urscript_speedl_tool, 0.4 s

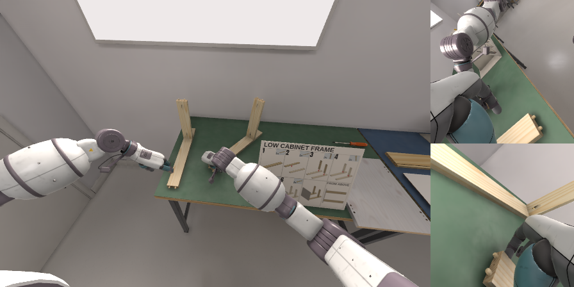R -4 717 517, 26 93 27, -73 1 69, 34, tips 24 20 147, 23 94 145, 9 56 79. L -253 602 411, 3 97 26, -99 0 11, 49, tips 21 -11 153, 22 -105 155, 8 -54 93. Base. Head 2 46. Camera 1538, 0 72 70, 100 0 0

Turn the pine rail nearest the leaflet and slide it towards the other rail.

speedl(in_tool([0.079, -0.072, -0.029, -0.21, -0.02, -0.53]), a=5) # right
rq_move(214) # right
set_thumb([0.000, 0.000, 0.000]) # right
set_index([0.000, 0.000, 0.000]) # right
set_middle([0.000, 0.000, 0.000]) # right
speedl(in_tool([0.000, 0.000, 0.000, 0.00, 0.00, 0.00]), a=5) # left
rq_move(151) # left
set_thumb([0.000, 0.000, 0.000]) # left
set_index([0.000, 0.000, 0.000]) # left
set_middle([0.000, 0.000, 0.000]) # left
set_base([0.000, 0.000, 0.000])
set_head([0.00, 0.00])
